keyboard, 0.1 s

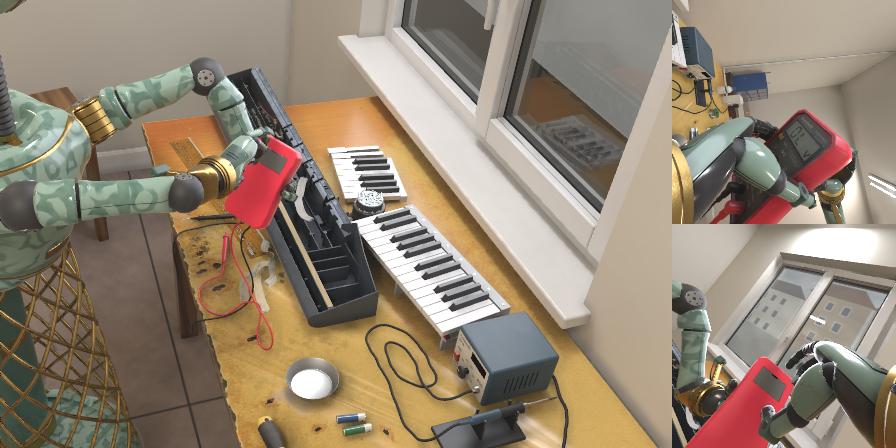R -84 709 1040, 24 71 66, 52 -67 53, 38, tips 13 5 96, 13 74 97, 5 37 62. L -63 762 1079, -34 -64 -68, -82 -14 55, 78, tips 13 3 105, 17 -89 103, 3 -86 106. Camera 1068, 5 62 78, 100 -8 0

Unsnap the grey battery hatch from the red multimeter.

L> x15
